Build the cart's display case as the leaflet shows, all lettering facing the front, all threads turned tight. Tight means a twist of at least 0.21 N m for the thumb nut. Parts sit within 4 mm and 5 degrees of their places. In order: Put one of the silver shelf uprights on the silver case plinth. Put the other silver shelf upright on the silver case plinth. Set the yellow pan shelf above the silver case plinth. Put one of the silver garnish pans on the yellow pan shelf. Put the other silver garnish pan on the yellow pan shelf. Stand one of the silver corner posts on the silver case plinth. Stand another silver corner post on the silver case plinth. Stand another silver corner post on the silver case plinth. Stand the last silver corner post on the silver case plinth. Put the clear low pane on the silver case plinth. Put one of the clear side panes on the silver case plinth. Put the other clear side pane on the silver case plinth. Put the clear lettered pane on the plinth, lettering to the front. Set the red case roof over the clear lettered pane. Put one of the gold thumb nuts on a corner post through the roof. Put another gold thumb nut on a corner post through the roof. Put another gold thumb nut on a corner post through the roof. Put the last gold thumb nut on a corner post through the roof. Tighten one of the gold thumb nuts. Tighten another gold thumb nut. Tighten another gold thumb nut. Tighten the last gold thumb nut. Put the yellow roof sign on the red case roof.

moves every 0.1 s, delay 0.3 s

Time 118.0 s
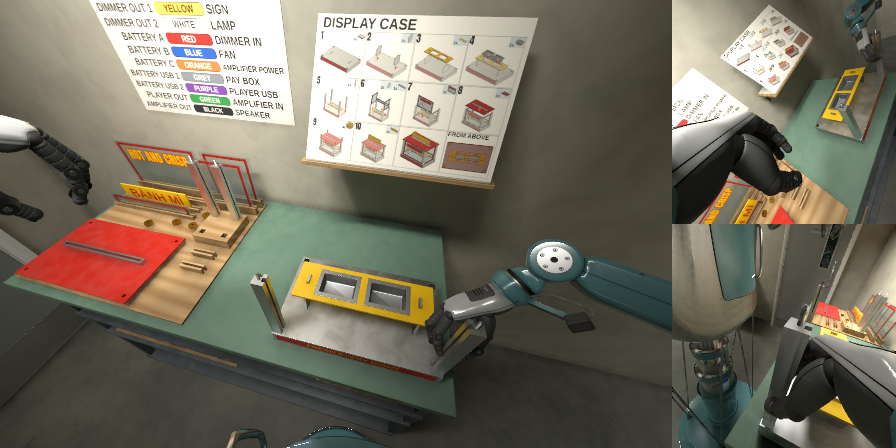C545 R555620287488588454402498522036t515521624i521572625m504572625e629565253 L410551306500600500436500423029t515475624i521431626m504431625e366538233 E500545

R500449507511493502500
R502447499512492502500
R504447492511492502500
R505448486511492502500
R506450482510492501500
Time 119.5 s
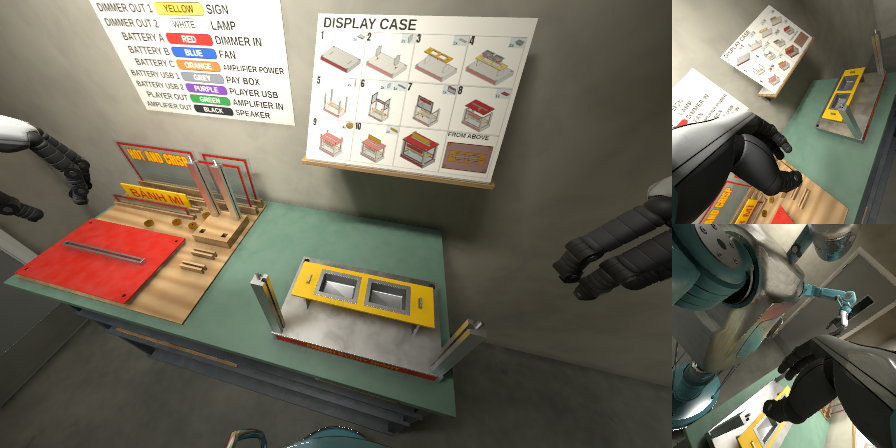C545 R563548277489599499402489484043t515517624i521576625m504576625e635541245 L410551306500600500436500423029t515475624i521431626m504431625e366538233 E500545

B500501501
B503509509
R500500501 B508522523
B513535537
B516546548
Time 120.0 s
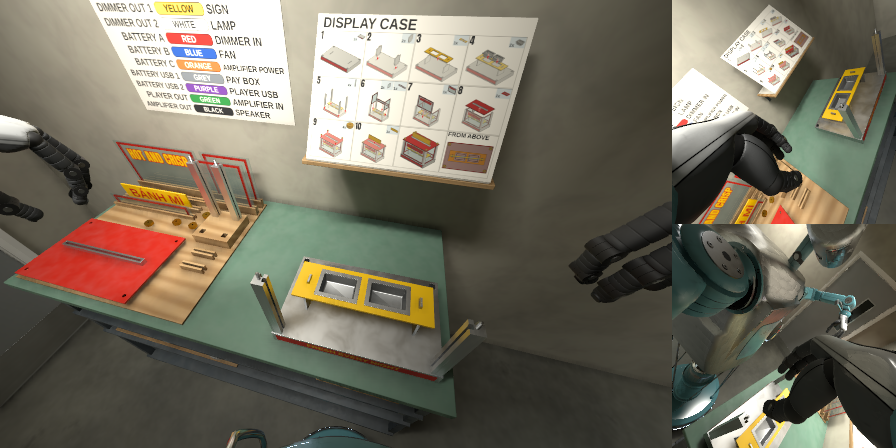C545 R563546276489599500402489483043t515517624i521576625m504576625e635541244 L410551306500600500436500423029t515475624i521431626m504431625e366538233 E500545

B517551553
R499500499 B517550553
B515544547
B511533536
B507519521
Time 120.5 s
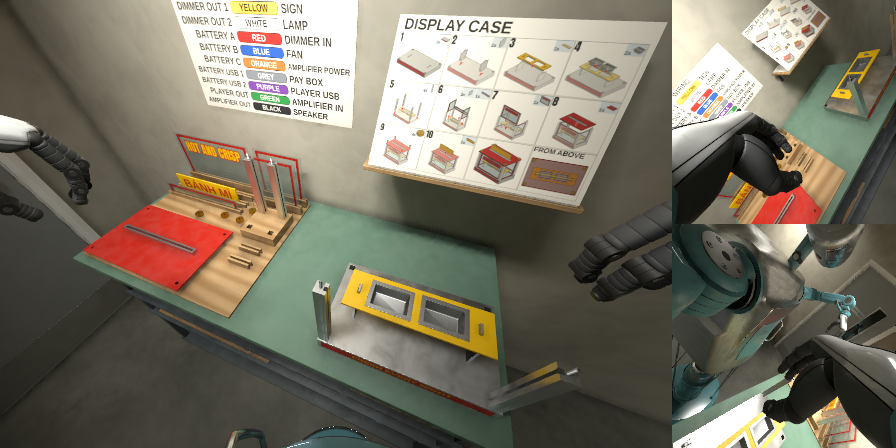C545 R563546276489599500402489483043t515517624i521576625m504576625e636541244 L410551306500600500436500423029t515475624i521431626m504431625e366538233 E500545

B504508509
B507509511
B514520525
B522533540
B528543550
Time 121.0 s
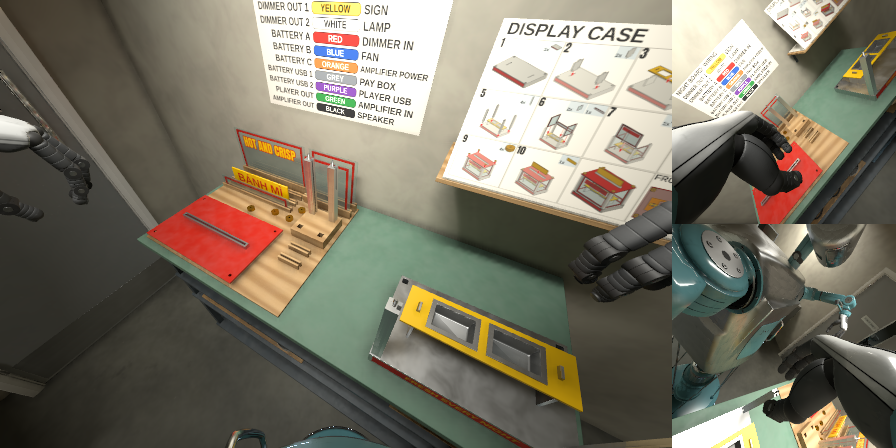C545 R564546276489599500402489483043t515517624i521576625m504576625e636541245 L410551306501600500436500423029t515475624i521431626m504431625e366538233 E500545

B531546553
B529544551
B525537544
B518527533
B510515518
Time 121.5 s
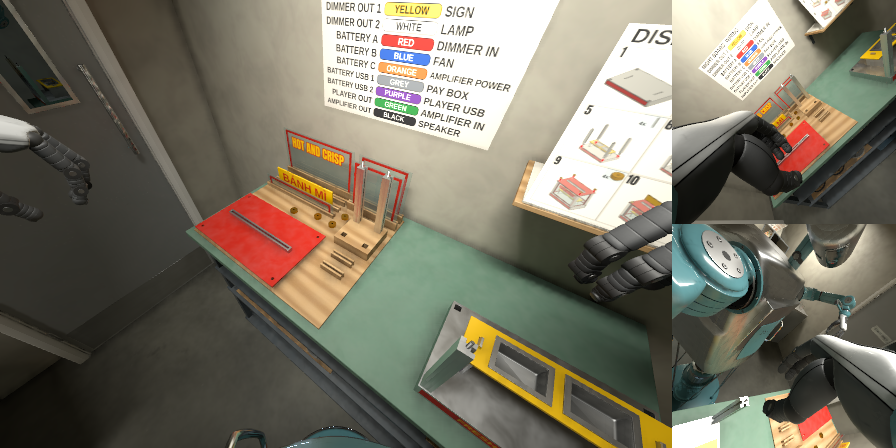C545 R564546276489599500402489483043t515517624i521576625m504576625e636541244 L410551306500600500436500423029t515475624i521431626m504431625e366538233 E500545

B505506508
B511508514
B522517529
B533528543
B540534552
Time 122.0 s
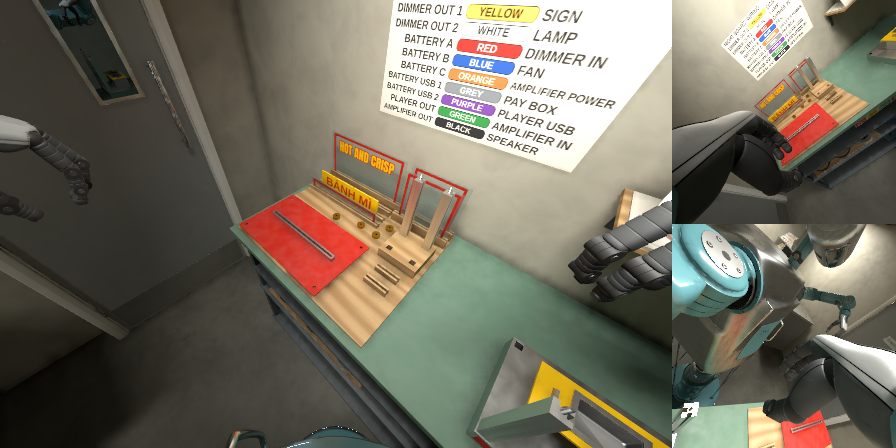C545 R564546276489599500402489483043t515517624i521576625m504576625e636541245 L410551306501600500436500423029t515475624i521431626m504431625e366538233 E500545

B542536555
B539533551
B532528543
B522519530
B511509515
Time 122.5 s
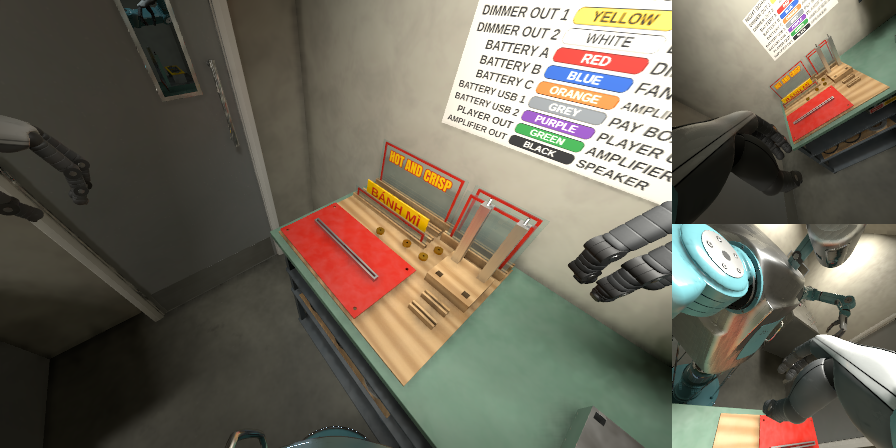C545 R563546276489599500402489483043t515517624i521576625m504576625e636541244 L410551306500600500436500423029t515475624i521431626m504431625e366538233 E500545

hold
hold
hold
hold
hold
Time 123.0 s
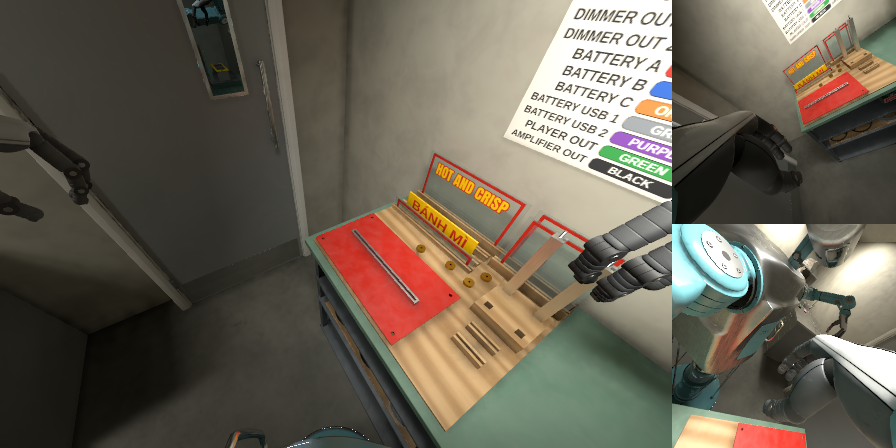C545 R564546276489599500402489483044t515517624i521576625m504576625e636541244 L410551306501600500436500423029t515475624i521431626m504431625e366538233 E500545

hold
hold
hold
hold
R513510508501498500500
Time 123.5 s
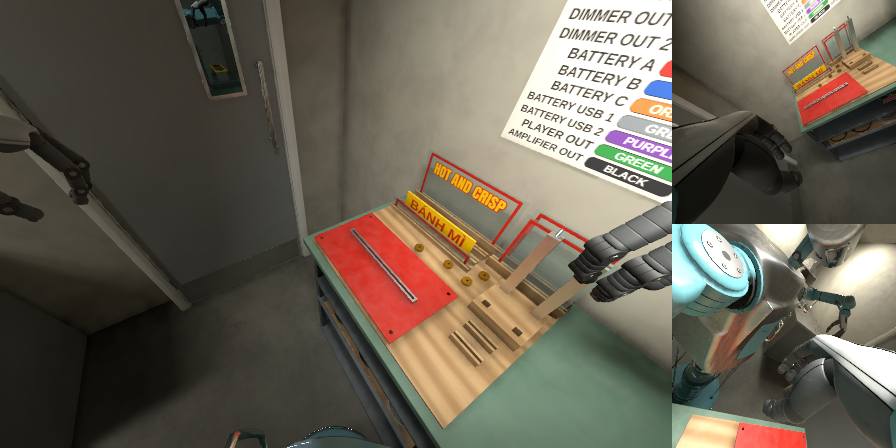C545 R563547276489599500402489483044t515517624i521576625m504576625e635541244 L410551306500600500436500423029t515475624i521431626m504431625e366538233 E500545

R528520516503496500500
R538526520504495500500
R542529521505494500500
R543531520506494500500
R543532519506494500500
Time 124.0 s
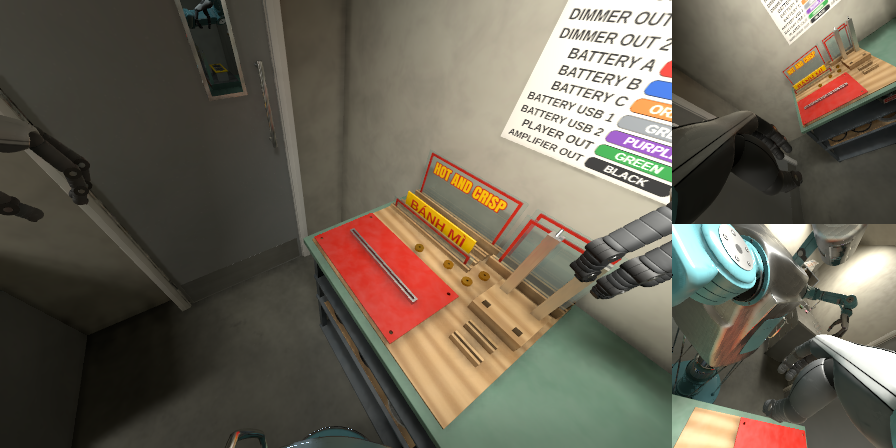C545 R569551280488599501403489480044t515517624i521576625m504576625e636540240 L410551306500600500436500423029t515475624i521431626m504431625e366538233 E500545

R544533518507494500500
R544533517507494501500
R543534515507495501500
R542535514508495501500
R542536514509495501500
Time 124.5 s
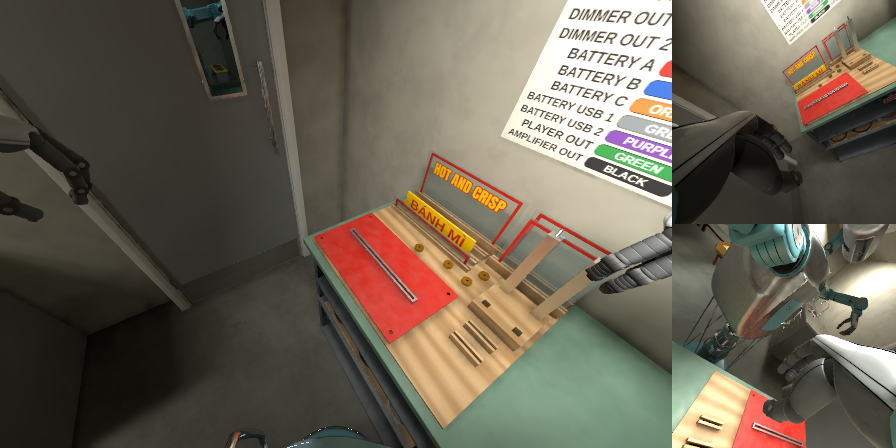C545 R592567291486599510405490469044t515517624i521576625m504576625e637536231 L410551306500600500436500423029t515475624i521431626m504431625e366538233 E500545

R542536514509495501500
R541538514509495501500
R538540515510495501500
R535542517512495501500
R531542519513495501500
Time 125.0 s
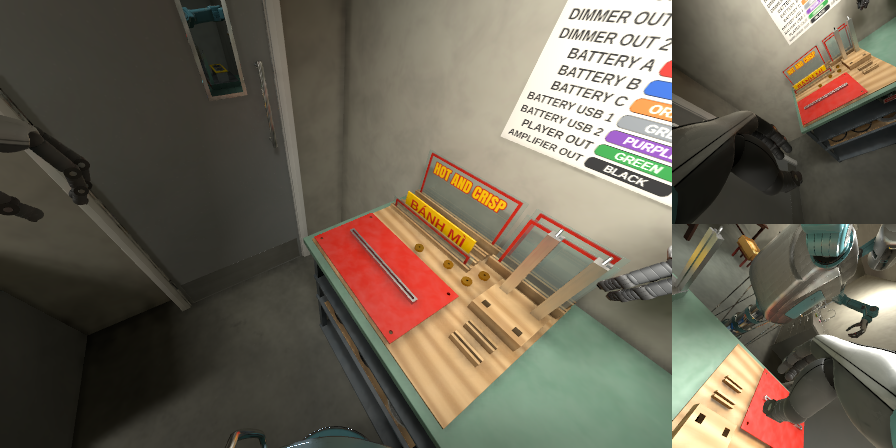C545 R614586299481596522409492459044t515517624i521576625m504576625e637539233 L410551306500600500436500423029t515475624i521431626m504431625e366538233 E500545

R522538520512496501500
R513531518509497501500
R506518512505498500500
hold
R500500501501500499500
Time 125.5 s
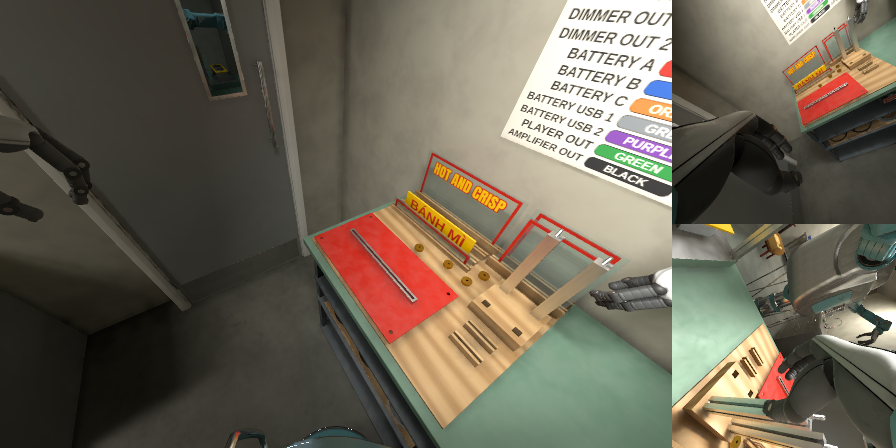C545 R632607308475589539413497450044t515517624i521576625m504576625e635550243 L410551306500600500436500423029t515475624i521431626m504431625e366538233 E500545

hold
hold
hold
hold
R496507505t500503500i500497500m500497500
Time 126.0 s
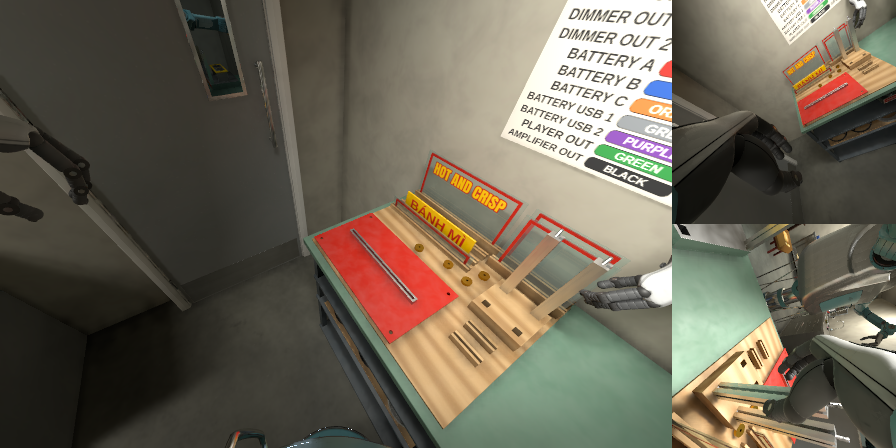C545 R633612311474587543414500448044t515517624i521576625m504576625e634554247 L410551306500600500436500423029t515475624i521431626m504431625e366538233 E500545

R493515509i500498500m501499500
R493519510t500509499i500494499m501497499
R494519510t500500501i500499500m500499500
R495518509t500506499i500495499m500497499
R496516508t500499500i500500501m500499500
R497510505t500505499i500497500m500499500
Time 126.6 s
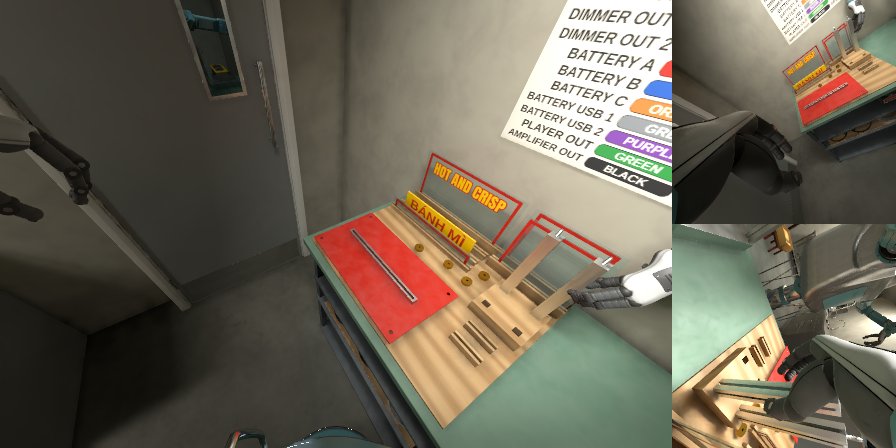C545 R631617314474587543414500448038t515521624i521573625m504574625e633557249 L410551306500600500436500423029t515475624i521431626m504431625e366538233 E500545

Rt500498501i500501501
Ri500501500
Rt500500501i500497500m500498500
Rt500505500i500494500m500496500
Rt500506500m500496500
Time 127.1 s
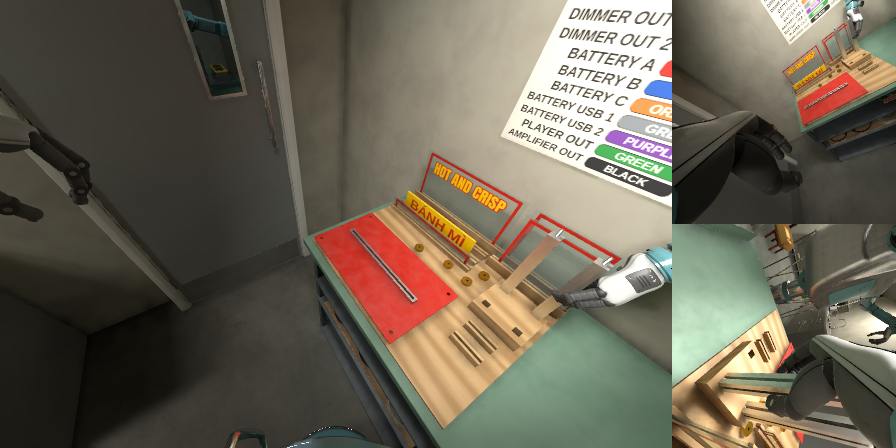C545 R629623318474587543414500448032t515524624i521571626m504572625e630561254 L410551306500600500436500423029t515475624i521431626m504431625e366538233 E500545

Rt500506500i500495500m500496500
Rt500505500i500494500m500496500
Rt500500499i500494500m500496501
Ri500499499m500496500
Rt500500499i500500499m500495500
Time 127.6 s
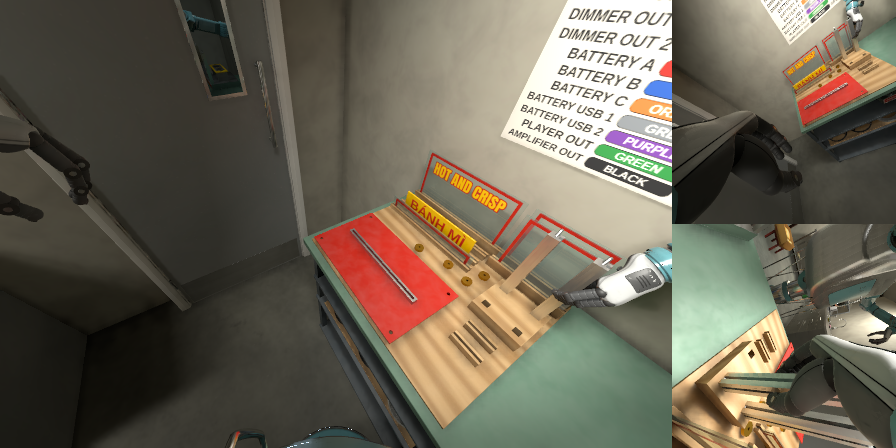C545 R629623318474587543414500448023t515528625i521565626m504567625e630561254 L410551306500600500436500423029t515475624i521431626m504431625e366538233 E500545

Rt500501500m500494500
Rt500503500i500497500m500499500
Rt501511497i500492498m500498498
Rt502519495i499488496m500496497
Rt502520494i499488496m500494497
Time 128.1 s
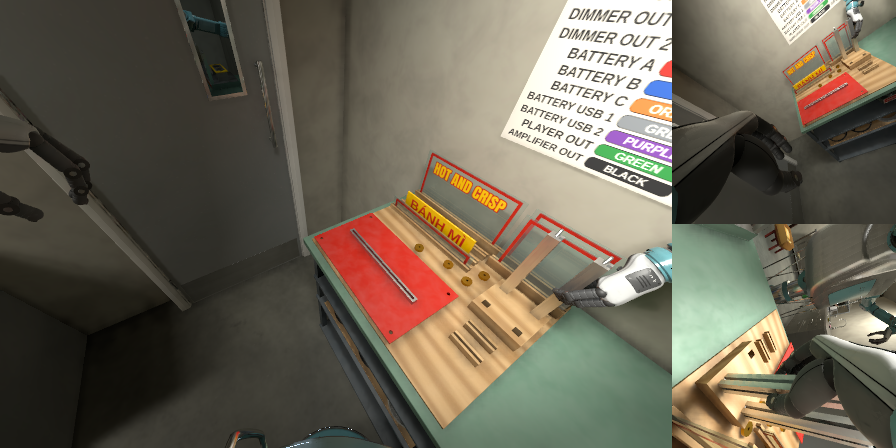C545 R629623318474587543414500448022t515526624i521564625m504562626e630561254 L410551306500600500436500423029t515475624i521431626m504431625e366538233 E500545

Ri499487496m500493497
hold
hold
R500486500
R500472500e506484494
R500465500500501500500
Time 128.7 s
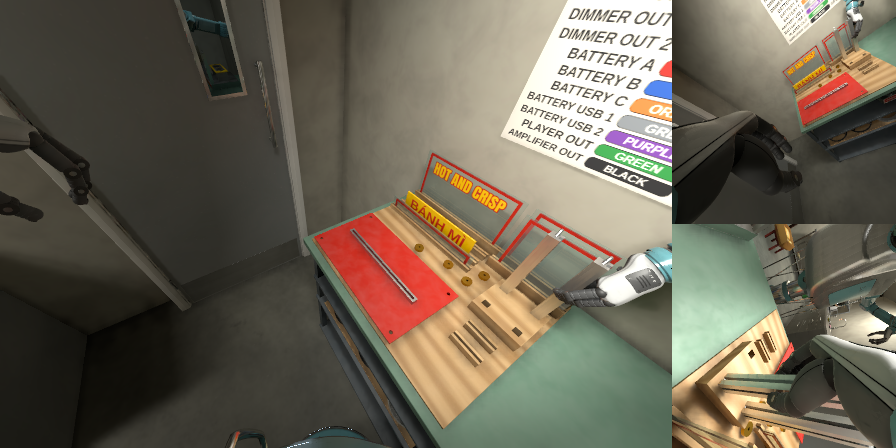C545 R629623318474587543414500448018t515528624i521561625m504562625e630561254 L410551306500600500436500423029t515475624i521431626m504431625e366538233 E500545

R498463500499504501500
R493458502497509502500
R488451504496514503500
R484447505496516504500
R482446505496516505500
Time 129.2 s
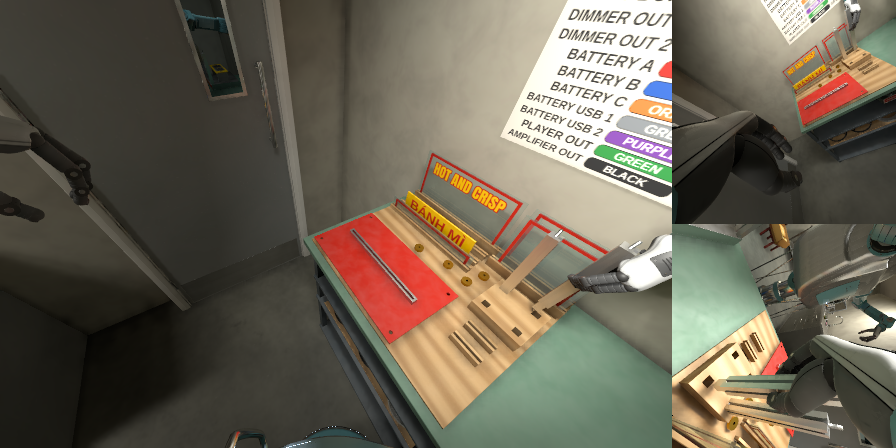C545 R629608318476587543412499452018t515528624i521561625m504562625e633555250 L410551306500600500436500423029t515475624i521431626m504431625e366538233 E500545

R481447505497516505500
R481448504497516505500
R480448503498516505500t501519494m501494498
R478448502498516505500
R478448501498516505500
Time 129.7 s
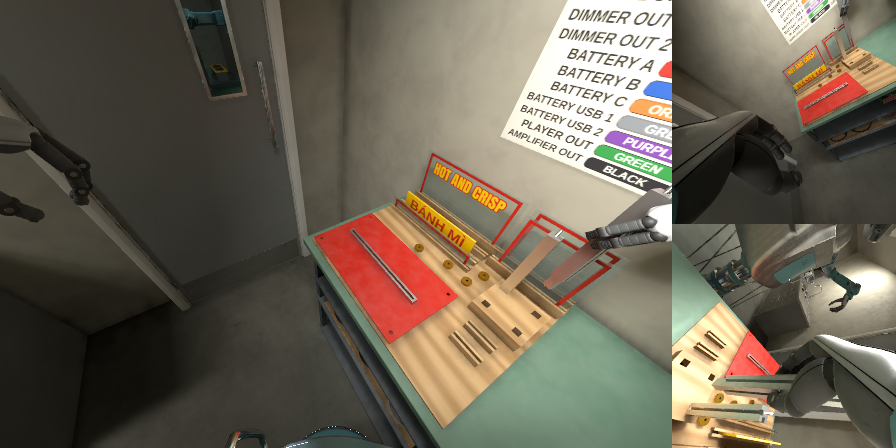C545 R620580320482589543402490480018t515528624i521561625m504562625e636545241 L410551306500600500436500423029t515475624i521431626m504431625e366538233 E500545

R478448500499516505500
R478450499500515506500
R478453498500515506500
R480458498500514506500
R483464498500512505500
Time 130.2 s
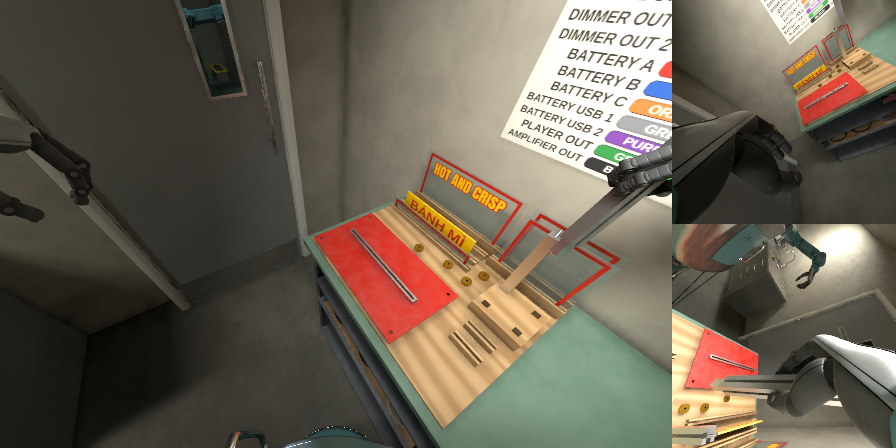C545 R608552321488589544402482510018t515528624i521561625m505563625e637539236 L410551306500600500436500423029t515475624i521431626m504431625e366538233 E500545

R487472498501509504500
R490479498501507503500
R493485498500505503500
R495491499500503502500
hold
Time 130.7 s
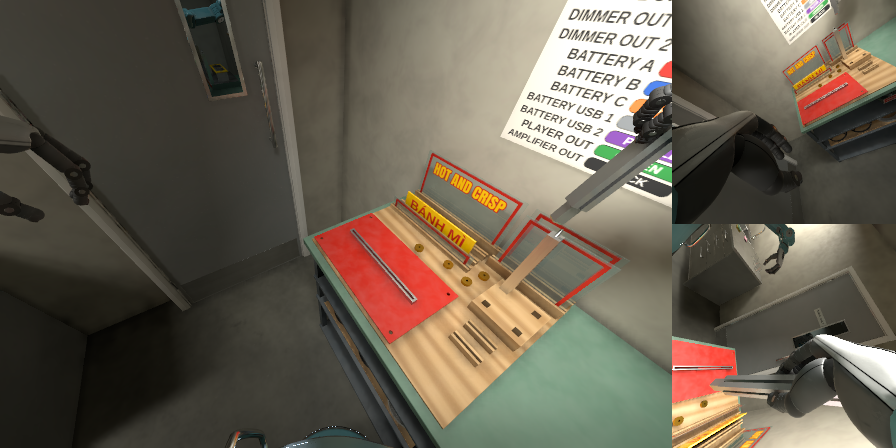C545 R600533320491588547408474530018t515528624i521561625m505563625e637538237 L410551306500600500436500423029t515475624i521431626m504431625e366538233 E500545

hold
hold
R500499499
hold
B500500496
R500500500 B500500489
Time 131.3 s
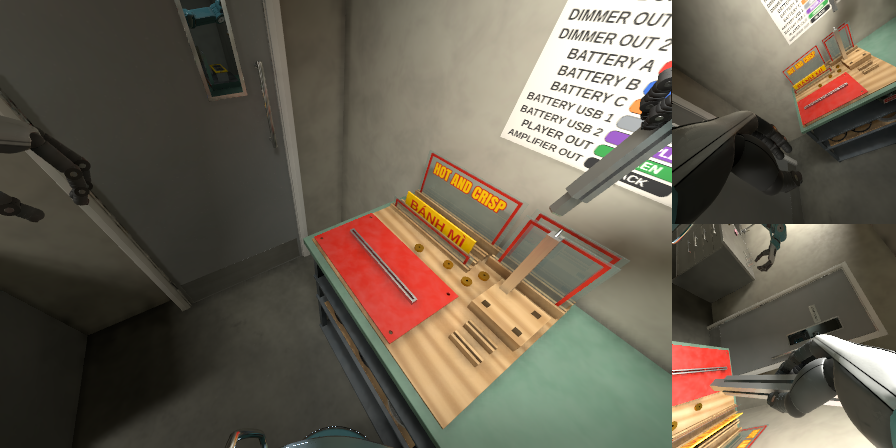C545 R598530319491587548410472534018t515528624i521561625m505563625e636538238 L410551306500600500436500423029t515475624i521431626m504431625e366538233 E500545

B500500481
B500500473
B500499466
B500499459
B500500452
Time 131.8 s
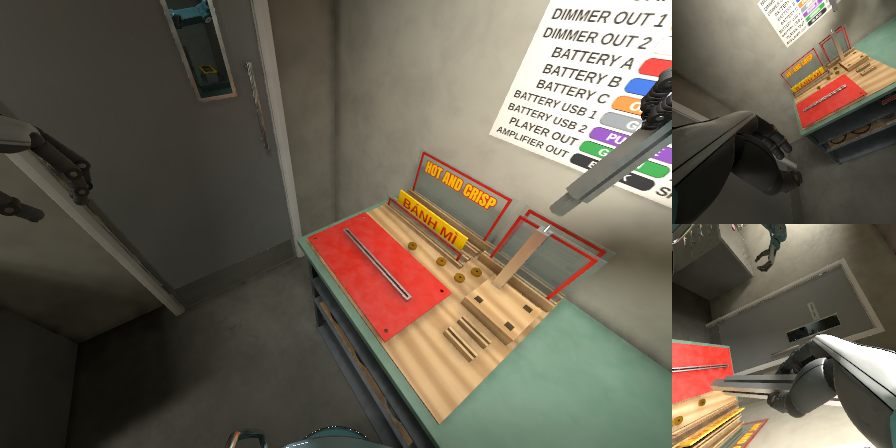C545 R598530319491587548410472534018t515528624i521561625m505563625e636538239 L410551306500600500436500423029t515475624i521431626m504431625e366538232 E500545

B500500446
B500500441
B500499436
B500499431
B500499427
